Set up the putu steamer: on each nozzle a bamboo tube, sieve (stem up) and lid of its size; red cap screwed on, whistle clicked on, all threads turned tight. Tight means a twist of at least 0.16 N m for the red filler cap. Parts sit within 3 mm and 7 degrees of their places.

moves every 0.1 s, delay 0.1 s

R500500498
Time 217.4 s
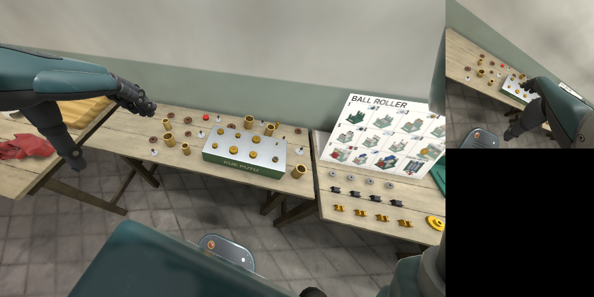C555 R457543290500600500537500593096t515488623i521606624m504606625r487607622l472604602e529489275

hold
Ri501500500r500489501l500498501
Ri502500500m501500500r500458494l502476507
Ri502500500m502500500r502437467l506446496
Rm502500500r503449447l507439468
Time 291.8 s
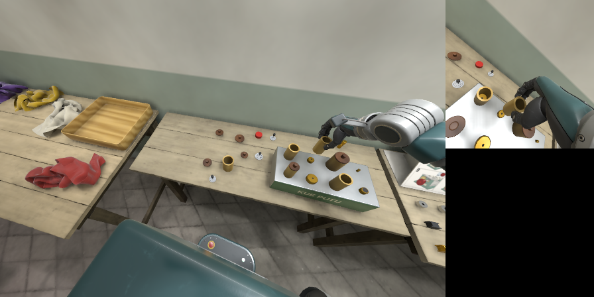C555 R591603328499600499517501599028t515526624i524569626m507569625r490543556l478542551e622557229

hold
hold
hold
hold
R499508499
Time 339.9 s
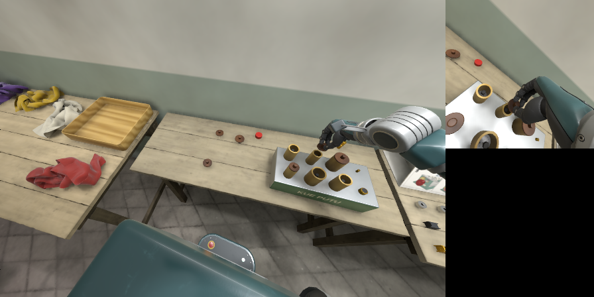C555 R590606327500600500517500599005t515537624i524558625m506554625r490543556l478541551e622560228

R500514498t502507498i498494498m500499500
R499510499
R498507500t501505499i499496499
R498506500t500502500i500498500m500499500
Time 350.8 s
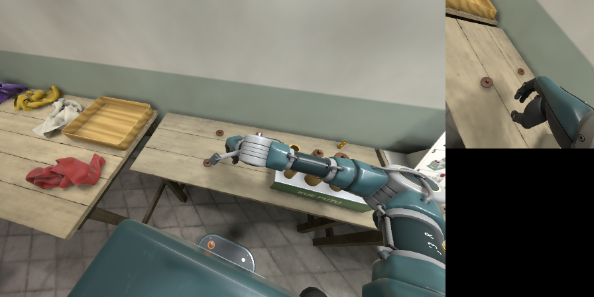C555 R505630330500600501472499596025t515527624i524566625m507567625r490540566l479539560e591582280

R451524513500497500500e459517522
R454525513500497500500e460517518
R461523510500497500500e466515513
R472519507e475511508
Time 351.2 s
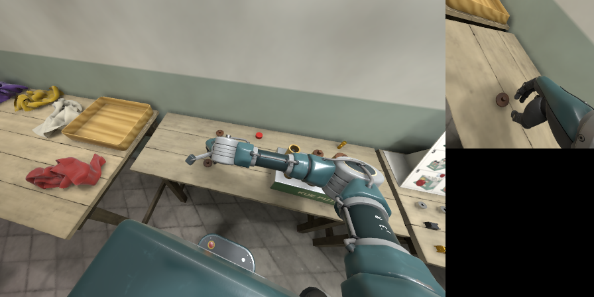C555 R489639334500600500469500595025t515527624i524566625m507567625r490540566l479539560e578588286

R485511503501499501500
hold
hold
R500499500500500500500
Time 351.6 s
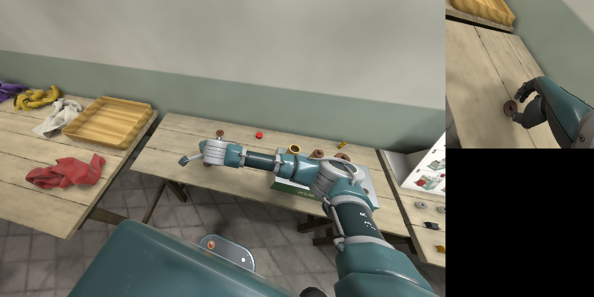C555 R483643336500600500467499594025t515527624i524566625m507567625r490540566l479539560e571591288

hold
hold
R499500499
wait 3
R500500499
hold
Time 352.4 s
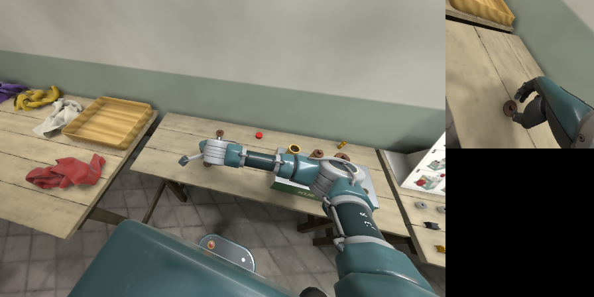C555 R483643336500600500467500594025t515527624i524566625m507567625r490540566l479539560e571590288

hold
R499500499
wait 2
R499505499500500499500
R498510499t500502500i500498500m500497500
R498512499t500504500i500496500m500495500
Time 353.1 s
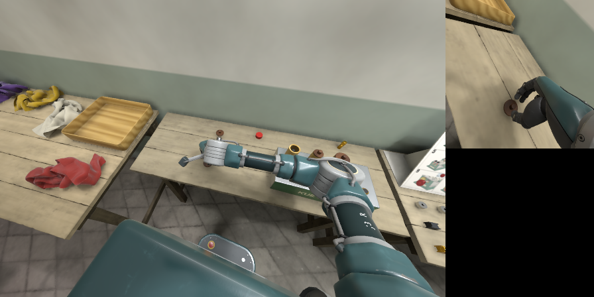C555 R483645336500600500467500594024t515527624i524566625m507566625r490540566l479539560e571591288

R499510499i500496500
R500507500t500504500i500496500m500495500
R500504500t500503500i500496500m500495500
R499502500t500503500i500495500m500495500
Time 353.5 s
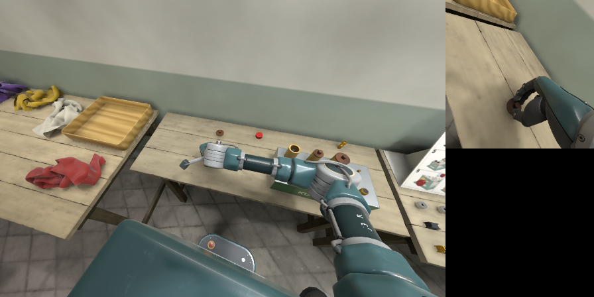C555 R483648336500600500467500594014t515532624i524561625m507560625r490540566l479539560e570593287

Rt500503500i499495500m500495500
Rt500504500i499495500m500495500
Rt500502500i500495500m500497500
R500498499i500499499m499499499
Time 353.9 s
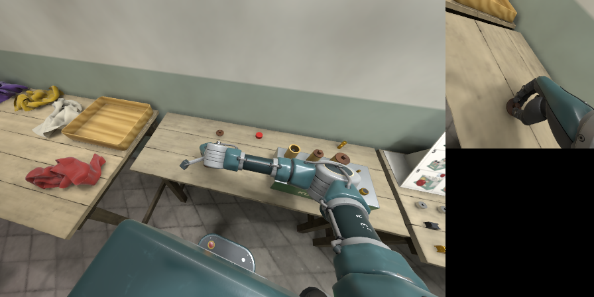C555 R483648336500600500467500594008t515533625i524556626m507555626r490540566l479539560e570593287

R504488497500501500500t500506498i499498499m499497498r500500499l500500499
R510476496500502500500t501511496i499497498m499496497r500500497l501500497
R522467493500504500500t500508498i499497499m500497499e522482498
R535465489500505500500i499495499m500496499r500500497e533480492
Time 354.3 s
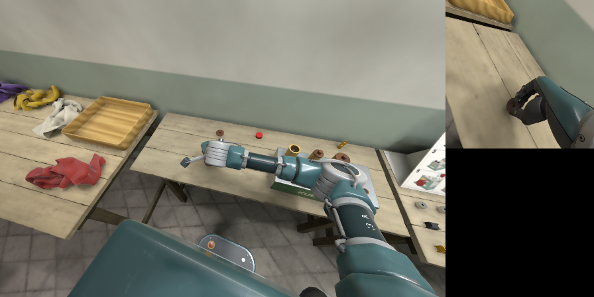C555 R486642335500600500469500595006t516535624i524556625m506555625r490540564l479539558e573592287

R543467487500506500500i499495498r500500497l501500498e538479487
R546470486499507500500t500508497i499494498l501500498
R547471486499507499500t501510497m500496498r500500497l500500498
R547473485500507499500t501511497r500501497l500500498
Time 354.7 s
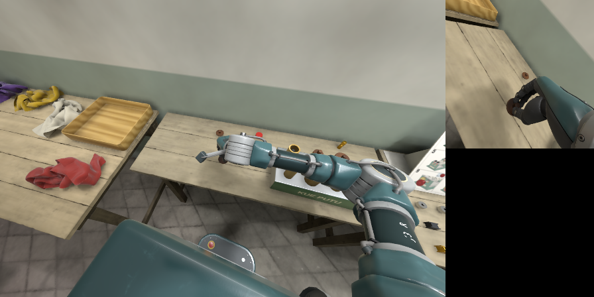C555 R504628330500600500478500598005t515535624i524556625m506554625r490540561l479539555e587584282

R547475485500507500500m500495498l500500498
R548475485500508500500i498494498r500501498l500501498e535481468
R549476486499508499500r500501498l500501498e536478465
R549478485499508499500e533479461
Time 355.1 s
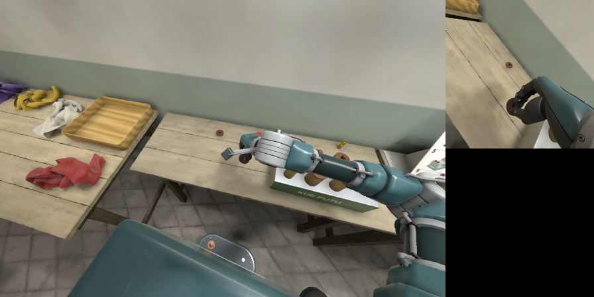C555 R527616323500600500490500599005t516535624i524556625m506554626r490541557l478540553e606574267

R549479485500508500500e530482456
R550480485500508500500r500502499l500501499e528481452
R550481485499508500500
R551481485499508499500
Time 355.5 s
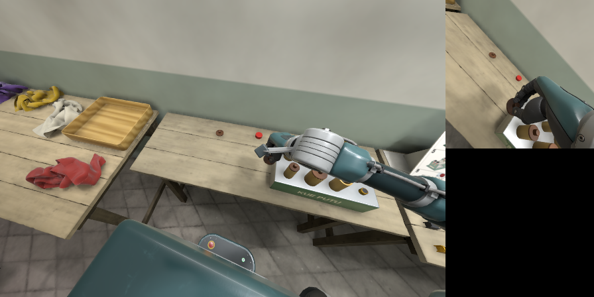C555 R548608317500600500502500600005t516535624i523556626m506554626r490543556l478541551e617567248

R551483485500508499500
R551484485500508500500
R552487484500507500500
R553489484500507500500
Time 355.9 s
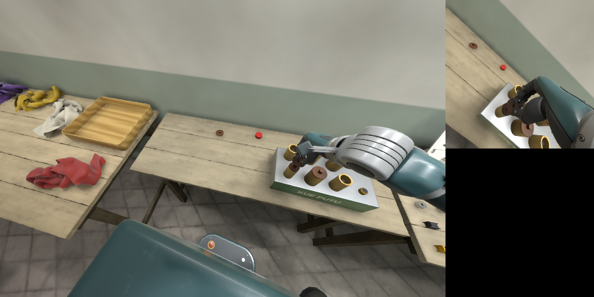C555 R569602310500600500513500599005t516535624i523556626m506554626r490543556l478541551e622560225

R553492484500507499500
R553495485500507499500
R552501485500507500500
R550507485500507500500t500510497r499500500
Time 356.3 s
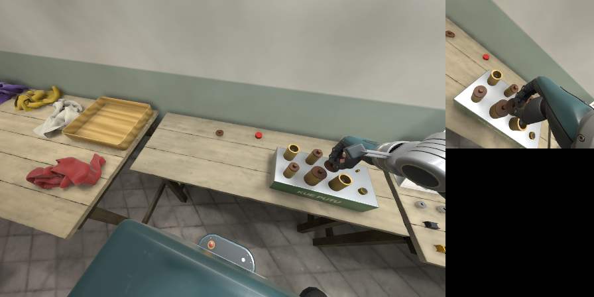C555 R592600304500600500522500597005t516535624i523556626m506554626r490543556l478541551e621556205

R540512487500505500500
R528515491500504499500
R514510496500502499500
hold
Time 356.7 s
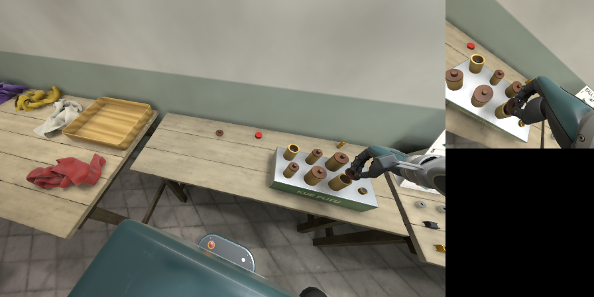C555 R605605300500600500528500596005t516535624i523556626m506554626r490543556l478541551e619554197

hold
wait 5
R498499500
hold
hold
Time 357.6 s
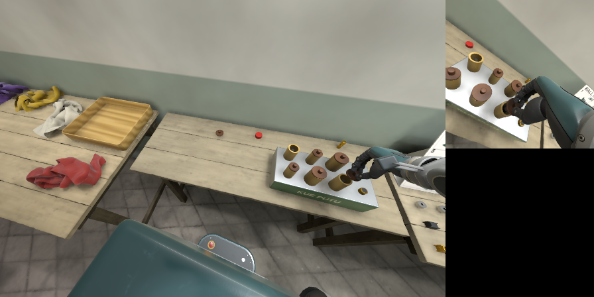C555 R605605300500600500528500596005t516535624i523556626m506554626r490543556l478541551e619554197

hold
R498507500
R498514501t499510497m500496498
R499517501
R499514500
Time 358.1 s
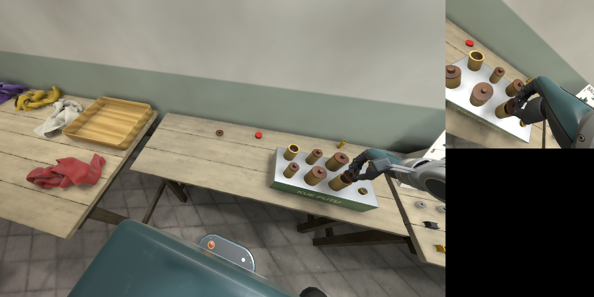C555 R605609301500600500528500596005t515535624i523556625m507554626r490543556l478541551e620554198

R499510500
R498507500t500507497i499495498m499497498
R498506499t500503499i500498499m500499499
R498505499t500499500i500501500m500501500
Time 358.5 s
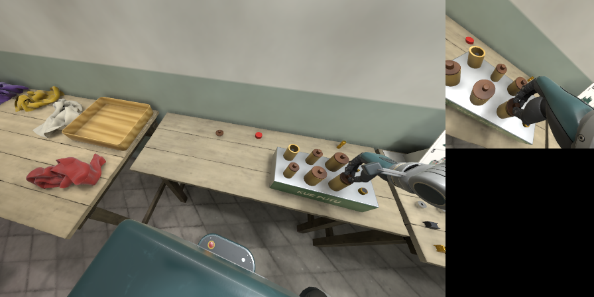C555 R605613301500600500528500596006t515535624i523556625m506554625r490543556l478541551e620555198

R499503500t500499500i500502500
R499501500t500498500i500502500m500502500
Rt500498500i500502500m500503500
Rt500495500i500506500m500508500r500499501l500499501
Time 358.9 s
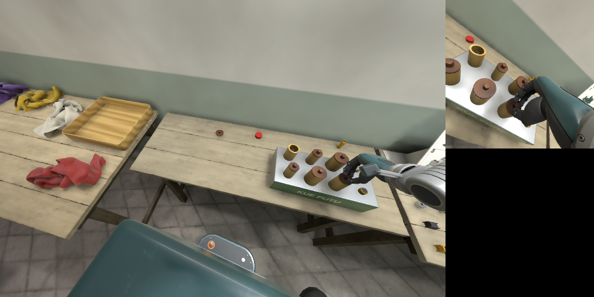C555 R605614301500600500528500596010t515533624i524558625m506556625r490543556l478541551e620555198

Rt500494500i500508500m500510500r500499502l501499504
Rt500496500r500498506l500499503
Rr500499504l501499506
R498497500m500501500r501497504
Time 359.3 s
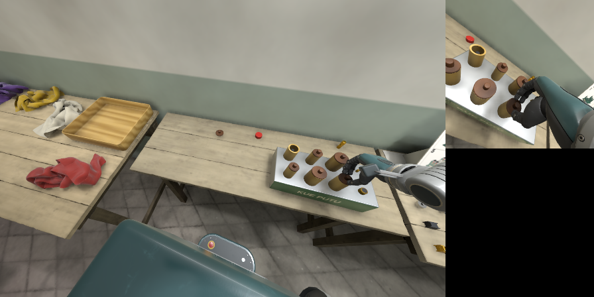C555 R605614301500600500528500596024t515527624i524566625m506567625r490541561l478540555e620555198

R496486501500499500500r500498503l501499504
R491476505501498500500r500499503
R476478516500496500500
R461488527500494500500e507508540
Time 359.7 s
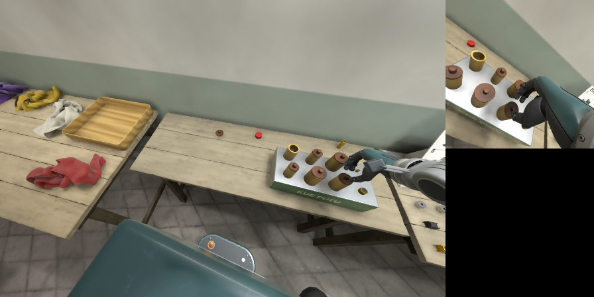C555 R601608304500600500525499597025t515527624i524566625m506567625r490539564l479539559e620556202

R453498534500493500500r500501501
R452503535500493499500r500501501
R452508533500492500500r500501501
R452509533500492500500r500501501
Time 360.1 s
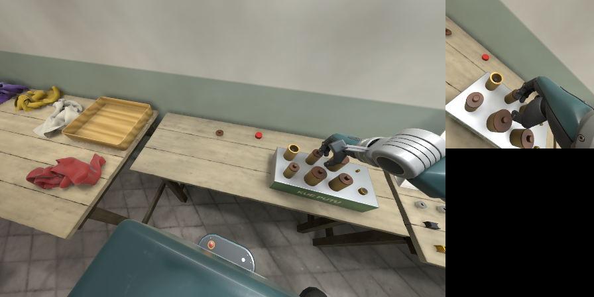C555 R584608316501600500516500599025t515527624i524566625m506567625r490540565l479539559e622560218

R453511532500492500500e492513552
R453512533500492500500r500500501
R453512533501491500500
R453513533501491500500
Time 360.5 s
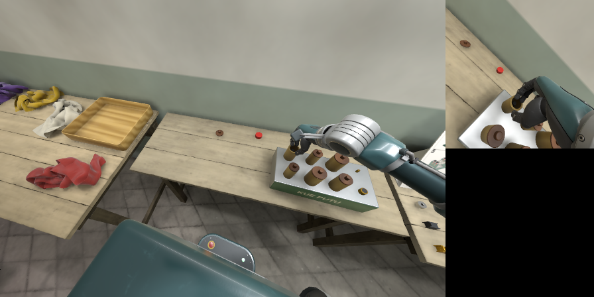C555 R563614332500600500503500600025t515527624i524566625m506567625r490540566l479539559e617568246

R453514532501491500500
R454515532500491500500e476511544
R454516532500491500500e473509543
R454516533501491500500e471510540
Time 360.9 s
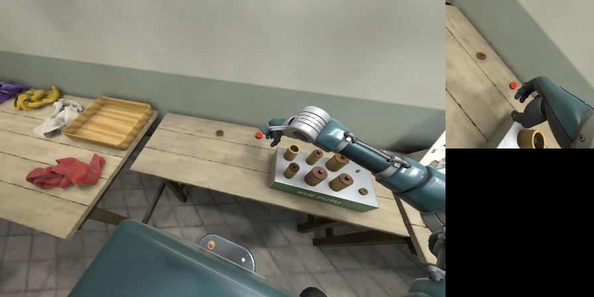C555 R545620346500600500490500599025t515527624i524566625m506567625r490540566l479539559e607572265

R454517532501491500500e468512537
R455517532501491500500e465511535
R455518532501492500500e463510533
R455520531501492500500
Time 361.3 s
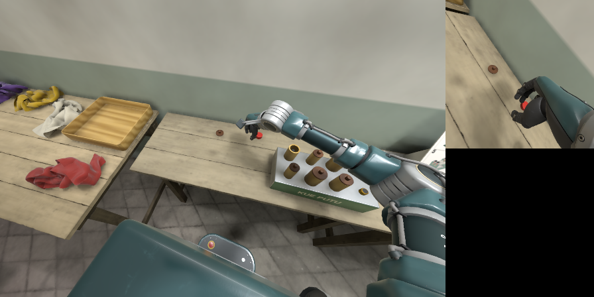C555 R529626358501600500478500598025t515527624i524566625m506567625r490540566l479539559e597576276

R455521531500492500500
R456521531500492500500
R456521531501493500500
R458522530501493500500
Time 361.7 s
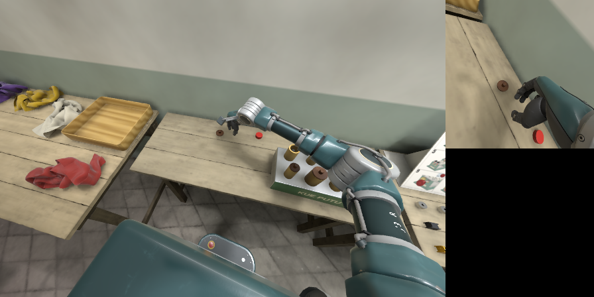C555 R511635371501600499467501595025t515527624i524566625m506567625r490540566l479539559e580580289

R464519525501495501500e456504517
R474515519501496501500
R486507510
hold
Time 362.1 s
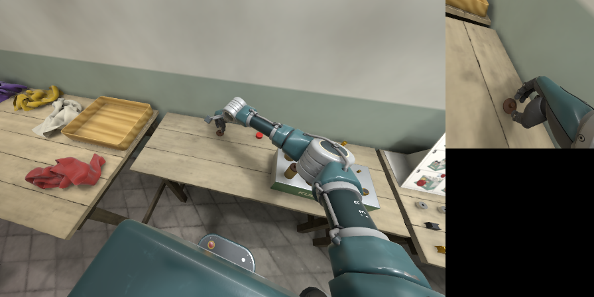C555 R498642381500600500460500592025t515527624i524566625m506567625r490540566l479539559e560582296

R500499500
hold
R500500499
hold
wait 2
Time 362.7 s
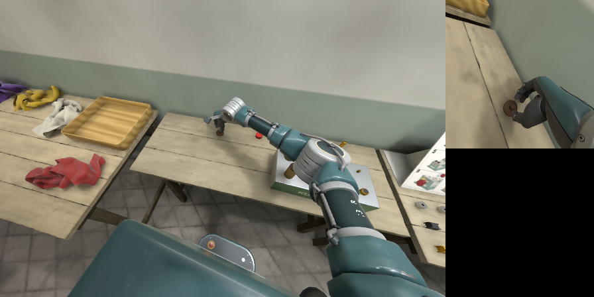C555 R498642381500600500461500592025t515527624i524566625m506567625r490540566l479539559e560582296

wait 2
R500499499
hold
R500500499
R500500499
hold
R499500499
R499505499
R498510499500500499500t500503500i500497500m500497500
R498512499t500505500i500495500m500495500
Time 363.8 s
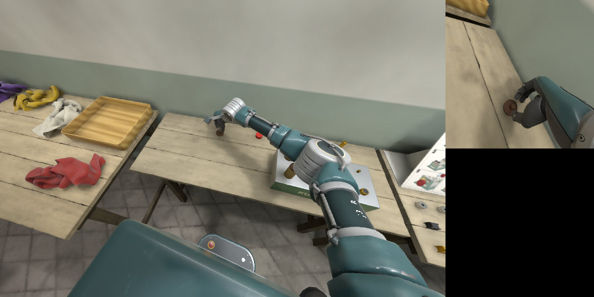C555 R498643381500600501461499592025t515527624i524566625m506567625r490540566l479539559e560582296

R499510500i500495500m500495500
R500507500t500504500i500494500m500495500
R500504499t500504500i500494500m500495500
Rt500504500i500494500m500495500
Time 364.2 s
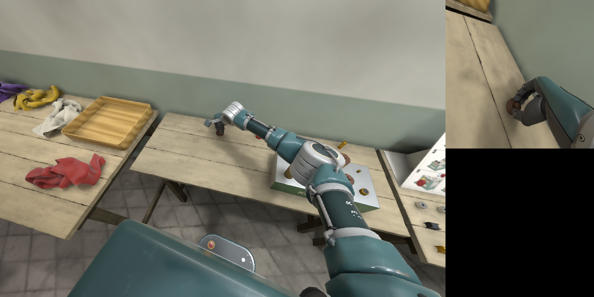C555 R498648382501600500461500592014t515532624i524561626m506561625r490540566l479539559e558584296

Rt500504500i500494500m500494500
Rt500499500i500494500m500499500
Rt500504499i499498499m500498499r500500499
R500498499t501509497i499497498m499497498r500500498l500500498
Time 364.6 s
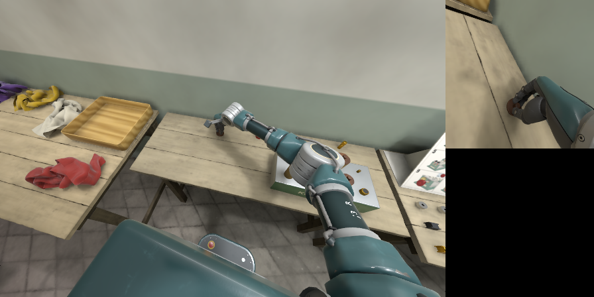C555 R498648381501600500461500592008t515533625i525554626m507557626r490540566l479539559e558585296

R503487497500501500500t501512497m499496498r500500497l501500497
R509473493500502500500t501509497m500497498r500500497
R522464485500504500500t501508498i499496499m500495498r500500497l501501497
R533464477499506500500r500500497e544484489
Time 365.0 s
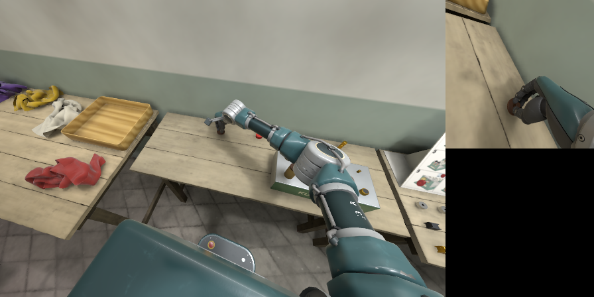C555 R501641380501600500462500593005t515536624i524555626m506557626r490540563l479539556e566581294

R541466472499507500500t501508497i498495498r500500497l500500498e549484483
R543469470499507500500t501510497i498495498m500494497r500500497l500500498e548486479
R544472469500507500500t501511497i498494498l500500498e546488475
R544474469500507500500m500494497r500501497l500501498e543489473
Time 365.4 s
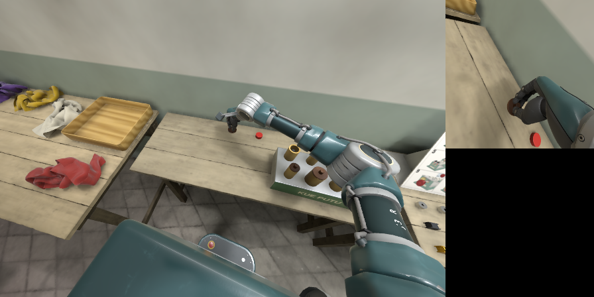C555 R515629370500600500471500596005t515536624i524555625m506557626r490540560l479540554e581577289

R545475469499507500500e541488470
R545477469499508500500t501511496l500501499e538488468
R545478469499508500500e536488465
R545479468499507500500r499501499l500501499e534487463
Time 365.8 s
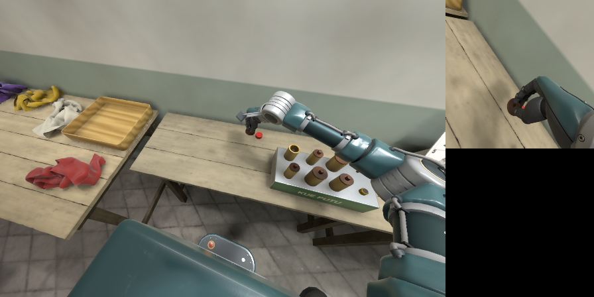C555 R533619358500600500481500598005t515536624i524555626m506556625r490541557l479541552e598572276

R546479468499507500500
R547481468499507500500
R547482468499507500500r500502499
R545484469499506500500
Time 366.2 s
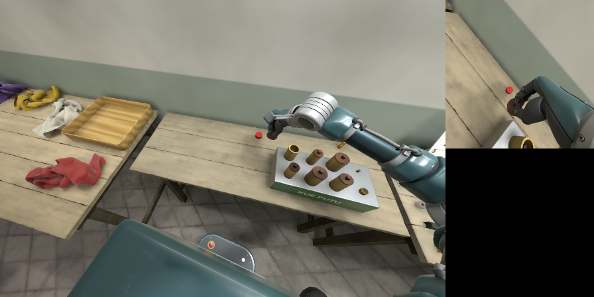C555 R553610344500600500492500600005t515536624i524555626m506556625r490541556l478542551e611567260

R538488474500505499500
R529493479500504499500
R515497488
hold
